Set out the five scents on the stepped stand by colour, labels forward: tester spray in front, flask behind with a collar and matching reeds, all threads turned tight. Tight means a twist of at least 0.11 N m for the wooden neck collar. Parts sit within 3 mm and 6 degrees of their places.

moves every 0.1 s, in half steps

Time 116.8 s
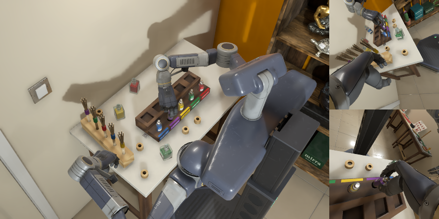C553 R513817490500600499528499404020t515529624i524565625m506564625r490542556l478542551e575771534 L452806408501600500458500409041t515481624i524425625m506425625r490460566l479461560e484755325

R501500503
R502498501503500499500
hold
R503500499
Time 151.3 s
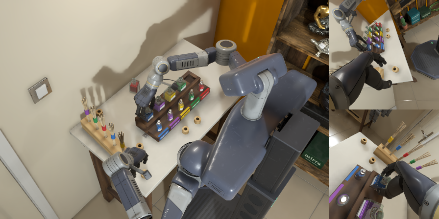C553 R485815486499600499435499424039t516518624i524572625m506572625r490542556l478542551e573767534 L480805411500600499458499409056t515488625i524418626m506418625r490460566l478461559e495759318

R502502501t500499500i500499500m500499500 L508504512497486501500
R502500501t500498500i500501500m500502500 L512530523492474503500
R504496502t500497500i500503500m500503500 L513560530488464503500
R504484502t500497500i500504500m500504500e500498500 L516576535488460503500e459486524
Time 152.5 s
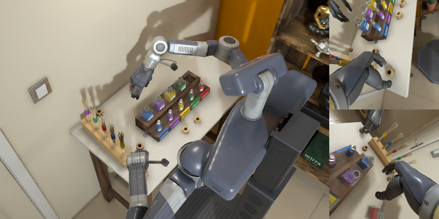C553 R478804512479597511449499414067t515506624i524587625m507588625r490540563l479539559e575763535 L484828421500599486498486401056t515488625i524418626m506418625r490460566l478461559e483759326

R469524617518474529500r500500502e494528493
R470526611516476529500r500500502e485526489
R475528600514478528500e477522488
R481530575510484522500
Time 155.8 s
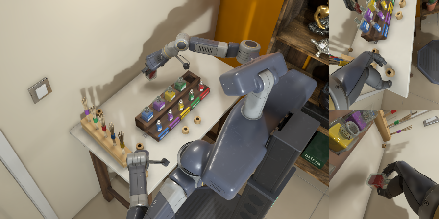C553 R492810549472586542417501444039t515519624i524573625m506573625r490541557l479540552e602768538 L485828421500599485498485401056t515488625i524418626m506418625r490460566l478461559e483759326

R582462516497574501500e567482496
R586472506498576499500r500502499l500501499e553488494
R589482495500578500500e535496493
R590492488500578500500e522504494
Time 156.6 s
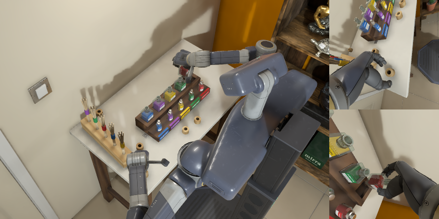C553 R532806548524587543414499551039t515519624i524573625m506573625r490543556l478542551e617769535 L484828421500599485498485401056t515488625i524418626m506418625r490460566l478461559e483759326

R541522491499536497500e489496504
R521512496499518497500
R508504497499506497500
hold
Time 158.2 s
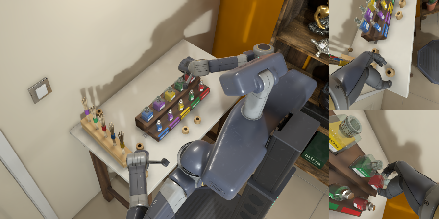C553 R537816547532587537424500564039t515519624i523573625m506573625r490543556l478542551e616772535 L484828421500599485498485401056t515488625i524418626m506418625r490460566l478461559e483759326

hold
R503500499t501512498i500494499m500494499 L502506501t500496500i500504500m500504500
Rt500504500i500498500m500498500 L502516501503498499500t500488500i500511500m500512500
Rt500499500i500501500m500501500 L502524501i500512500m500512500
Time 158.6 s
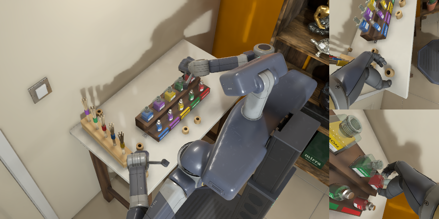C553 R537816547532587537423500564040t515518624i524573625m507573625r490543556l478542551e617772534 L485830421500599486499486401047t515484625i524422626m506423625r490460566l478461559e483760326

Rt500498500i500502500m500502500 L503530499t500489500i500512500m500512500
Rt500497500i500503500m500503500 L503526499t500496500m500505500
Rt500496500i500504500m500504500 L500518500t500496500m500504500
Rt500496500i500506500m500505500r500498504l500499504 L500510500t500497499i500503499m500502499
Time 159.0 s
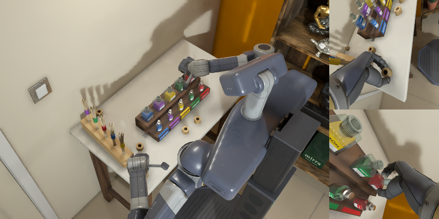C553 R537816547532587537423501564047t515515624i524576626m507577625r490543556l478542551e617772534 L485836421500599487499487401028t515476625i524433626m506433626r490460566l478461559e484764326

Rm500504500r500499504l500499503 Lt501490497i499505498m500504498r500500498l501500499
Rr500498507l501498506 Lt502484496i499508498m500507498r500500497l501500497
Rl500500503 Lm500506498
Rm500501500r500500503l500500503 Lt501484496i499508498m500507498r500500497
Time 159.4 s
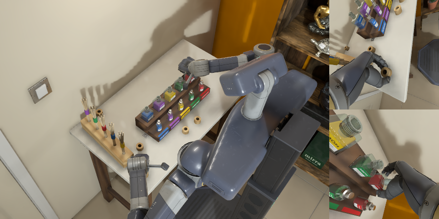C553 R537816547532587537424501564053t515512624i524581626m507580625r490540563l478540557e617772534 L485836421500599487499487401026t515475624i524434626m506434625r490460564l479461557e484764326

Rr500500502l500500502 Lr500500497l501500498
R500498500t500499500i500501500m500502500r500500502 L501498498t501486497m500506498l501500498
R501488498 L503490499t501487497i499507498r500500497l500500498
R501472498r500500502l501500501 L504482502500498500500l500500498
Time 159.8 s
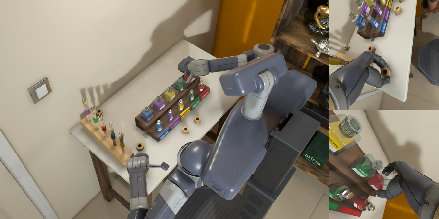C553 R537815547532587537424500564055t515512624i524582626m507582625r490541565l478540558e616772535 L485835421500599487499487401026t515475624i524434625m506434625r491460561l479460555e484764326

R501448498e496472509 L504474511500492500500t501488497i499506498m500505498r499500497l500500498
R502430496500498500500e493462510 L508468523500484500500l500499498
R503430484496488500500l500499501e508466506 L511464540500472500500t501489497r500499498
R506440466490476502500 L516462555498462499500t502488497l500499499
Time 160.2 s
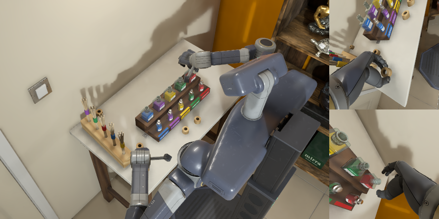C553 R537802545530588537421501561056t515512624i524582626m507582625r490541566l479539559e616765536 L486829426502599487512486402026t515475624i524434625m507434625r490460558l479460552e480765330

R510460446485458504500 L519458567500454500500t502487497m499506498l500499499
R512482427481440505500 L522454575500448500500t502485496i498508498r499499499e424532617
R515500415477432503500 L523450577500446500500m500507498l500499499e423516645
R516516411474428500500 L522452577500446500500t501484496i498509498r499499499e436504660
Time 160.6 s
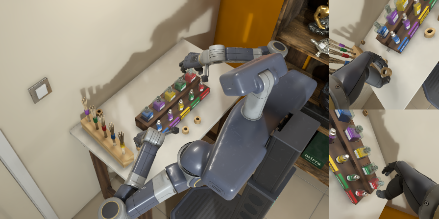C553 R539797530513593534403505524056t515512624i524582626m507582625r490541566l478539560e629768531 L490819442507599488547486413026t515474624i524434625m506434625r490458557l478458551e464771355

R516534411474426495500 L522452577500446500500m500508497r500498499e454494668
R517550409475428492500 L522452575500446500500e476484668
R518566408477428488500 L522452575500446500500t501485496e490458657
R517578409478428486500 L522454575500446500500e503422645
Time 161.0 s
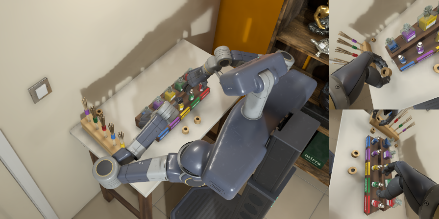C553 R542807510504598521406511467056t515512624i524582626m507582625r490541566l478539560e636776525 L495808460511599492578486440025t515474624i524434626m506434625r490457556l478458551e457767391

R516590416480432485500 L522454575500446500500t501486497i499508498m500507498e517398629
R515592424485440485500 L522454575500446500500e534396614
R511574444490458487500 L517460577500446500500e546406600
R507548464495474491500 L512470579500446500500t501487497m500506498e554416586
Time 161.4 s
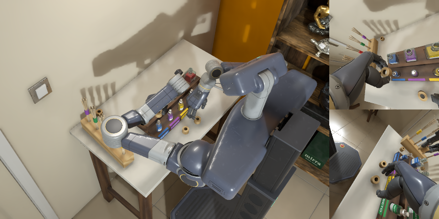C553 R545826494508599511431514429056t515512624i524582626m507582625r490541566l478539560e631784525 L499798478514599496596486477026t515475624i524434626m506434625r490457556l478458551e464745417

R503522482497488497500 L505484580500444500500e564428580
L498494580502442501500t501488497i499507498e565460576
R501498498500500500500 L495506572502450501500e556490563
L495518557500460500500t501489497m500505498e550500552
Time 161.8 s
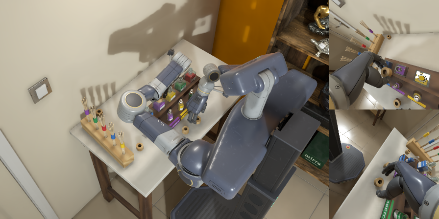C553 R546829492509599511435514425056t515512624i524582626m507582625r490541566l478539560e630785525 L499797496514599502597486518026t515475624i524434625m506434625r490457556l478458551e478735434

L495520537503470499500e536504537
L497514523503482499500
L499506508502492501500t501486497m500506498
Lt501485497i499508498m500507498
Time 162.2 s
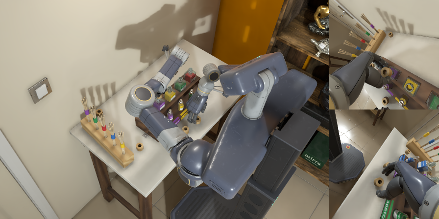C553 R546829492509599511435514425056t515512624i524582626m507582625r490541566l478539560e629785525 L499800502513599505593486533026t515475624i524434625m506434625r490457556l478458551e483736440

Lt501484496
hold
Lt501486497
hold
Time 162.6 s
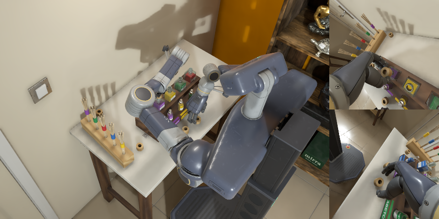C553 R546829492509599511435514425056t515512624i524582626m507582625r490541566l478539560e629785525 L499800502513599505593486533025t515475624i524434625m506434625r490457556l478458551e483736440

R499500497 L499498497t501488497i499507498m500506497
R498500495 Lm500506498
Lt501489498i499506499m500505498
hold
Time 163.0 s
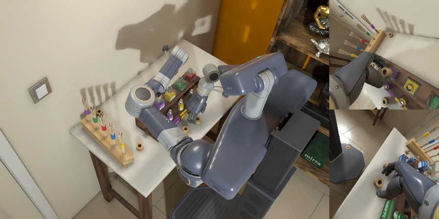C553 R545829491509599511435514425056t515512624i524582626m507582625r490541566l478539560e629785525 L499800502513599505593486533026t515475624i524434625m506434625r490457556l478458551e483736440

hold
hold
Lt502490498i499505498m500504498
Lt502492498
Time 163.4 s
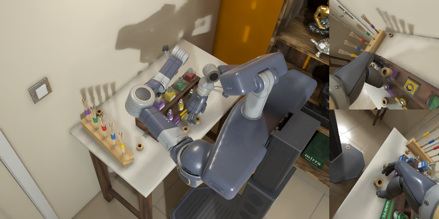C553 R545829491509599511435514425056t515512624i524582626m507582625r490541566l478539560e629785525 L499800502513599505593486533026t515475624i524434626m506434625r490457556l478458551e483736440

Li499504499m500504499
Lt501490498i499505499m500504499
L500500496t501486497i499507498m500506498
L500500496502500505500
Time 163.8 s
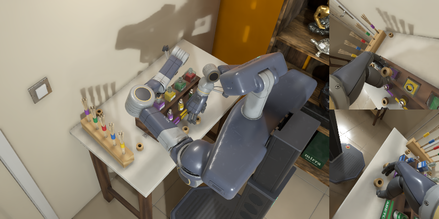C553 R545829491509599511435514425056t515512624i524582626m507582625r490541566l478539560e629785525 L498800502513599505593486533026t516475624i524434625m506434625r490457556l478458551e483736440

L500502496503500508500
L502508496
L502516496
L500520496
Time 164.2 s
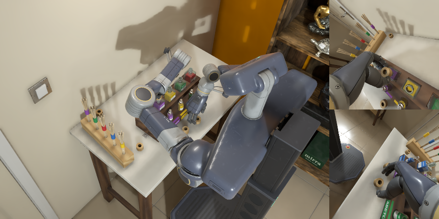C553 R545829491509599511435514425056t515512624i524582626m507582625r490541566l478539560e629785525 L498803502510599506594489533026t515475624i524434625m506434625r490457556l478458551e483737440

L500518496
L499514497
L501508498
Lt501488497
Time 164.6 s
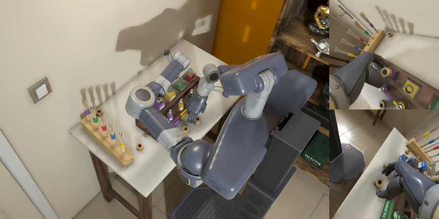C553 R545829491509599511435514425056t515512624i524582626m507582625r490541566l478539560e629785525 L498806502509599506594489533026t515475624i524435625m506434625r490457556l478458551e483739440

Lt501487497
hold
Lt501486497
L499502497500510500500t501480495i498509498m500508498
L499502497500526500500t501478494i498510498m500509497
L498502499500550500500e480482476
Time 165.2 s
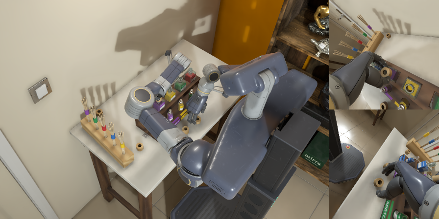C553 R545829491509599511435514425056t515512624i524582626m507582625r490541566l478539560e629785525 L498806502510599505596489524025t515475624i524435625m506435625r490457556l478458551e482738439

L500502500501580498500i498510497
L500502500501600498500e452484445
L500502500501608498500t502478493
L502502501500610500500e448500432
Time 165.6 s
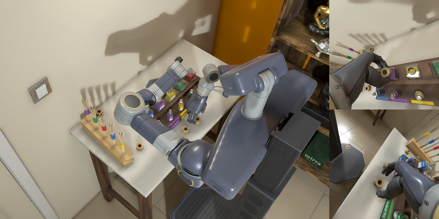C553 R545829491509599511435514425056t515512624i524582626m507582625r490541566l478539560e629785525 L498806502512599497589488457025t515475624i524436625m506435625r490457556l478458551e473735428

L502502501502610501500
L503502499503606499500e458520436
L503502499501598498500
L503502499500590500500
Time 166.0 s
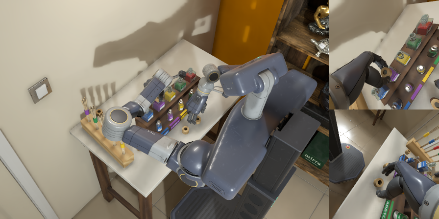C553 R545829491509599511435514425056t515512624i524582626m507582625r490541566l478539560e629785525 L499806503507599490532489406025t515475624i524435625m506435625r490457556l478458551e464738415

L503502499500586500500e481546474
L503502499501586498500
L503502499501586498500
L503502497502586501500
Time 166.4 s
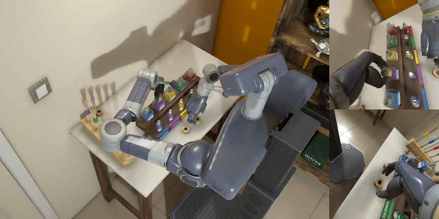C553 R545829491509599511435514425056t515512624i524582626m507582625r490541566l478539560e629785525 L499806503500599488468489406025t515475624i524435625m506435625r490457556l478458551e461750412

L503502497502590501500e513564530
L503502497500596500500
L504502495498604499500
L502504494500608500500e545506573
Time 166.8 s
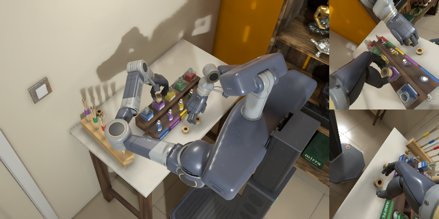C553 R545829491509599511435514425056t515512624i524582626m507582625r490541566l478539560e629785525 L499806502492599492414489450025t515475624i524435625m507435625r490457556l478458551e466760422

L502504494500610500500e554484577
L502502494500610500500
L502502494500604500500e569478577
L502502496500580500500
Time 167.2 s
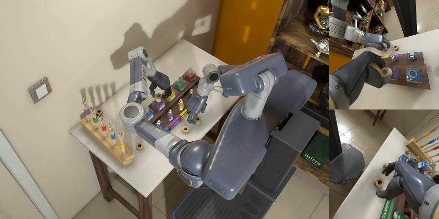C553 R545829491509599511435514425056t515512624i524582626m507582625r490541566l478539560e629785525 L499806502489599500405490528025t516475624i524435625m507435625r490457556l478458551e478756438

L500502496500554500500
L500502496499528502500
hold
hold
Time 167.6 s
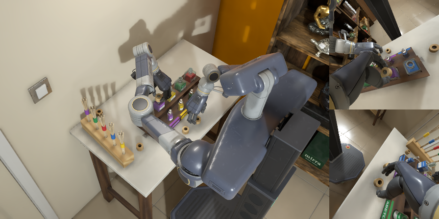C553 R545829491509599511435514425056t515512624i524582626m507582625r490541566l478539560e629785525 L499806502490599502414490551025t516475624i524435625m507435625r490457556l478458551e484755443

hold
Lt500489498i499505499m500505499
L501504498t500499500i500501500m500501500
L501502498t500501500i500498500m500498500
L501500498502498501500t500502500i500497500m500497500
L501498498502484501500t500503500i500496500m500496500
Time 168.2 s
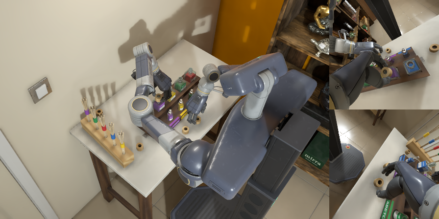C553 R545829491509599511435514425056t515512624i524582626m507582625r490541566l478539560e629785525 L500806502489599502413489549030t516477624i524432626m507432625r490457556l478458551e484755443

L499498497502466501500t500507500i500491500m500492500r500501502l500501501
L500498496502438501500t499505500r500504504l501503503e453508456
L500498496501414503500t499503500i500495500r500501505l500501504
L499498497501402503500r500501503l500501503e441508434
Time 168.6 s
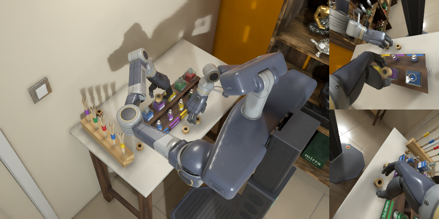C553 R545829491509599511435514425056t515512624i524582626m507582625r490541566l478539560e629785525 L499806502487599497401487498043t515483624i524424626m507425625r490459560l478460554e474757433

L500498500501398503500m500499500r500499505l501501505
L500498500501398503500t500499500e456496435
L501498498499398502500l501500504
L499498497500400500500r500500502l500500502e473472451
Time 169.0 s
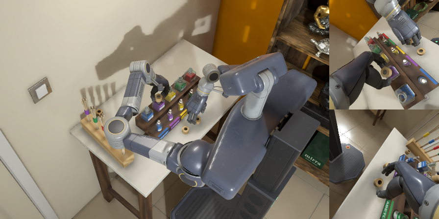C553 R545829491509599511435514425056t515512624i524582626m507582625r490541566l478539560e629785525 L499806502491599487431485429043t515482624i524424626m507424625r490459564l479461559e464755419

L498498499500404500500
L498498499497408501500r500501501e494448482
L501498498497408501500r500501501
L500498500497408501500
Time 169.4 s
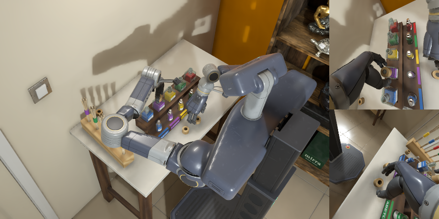C553 R545829491509599511435514425056t515512624i524582626m507582625r490541566l478539560e629785525 L499806502500599483494483402043t515482624i524424626m507424625r490460566l479461560e462744414

L500498500498408499500e517452520
L499500497498406499500
L498500495496402498500e532464542
L497498497496398498500
